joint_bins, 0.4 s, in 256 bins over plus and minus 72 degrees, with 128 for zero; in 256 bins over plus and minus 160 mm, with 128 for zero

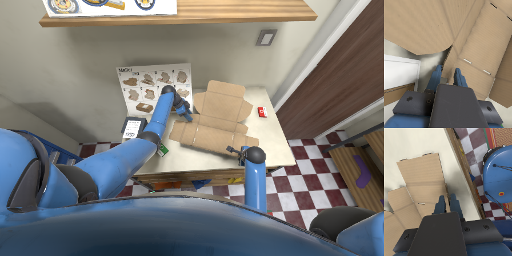R joints -2 -17 121 -3 -86 97, 399 -211 49, 30 -4 -95, -95 9 -30, 16. L joints -1 33 55 30 -88 -78, 624 101 46, -2 -50 -87, -98 -18 12, 33. Torso joints 744. Base. Head 8 60. Camera 104 21 825, 49 6 -87, 14 -99 1

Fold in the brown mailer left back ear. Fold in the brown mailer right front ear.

127 136 123 128 121 81 0 125 107 164 123 128 158 0 128 128 128 128 128 128
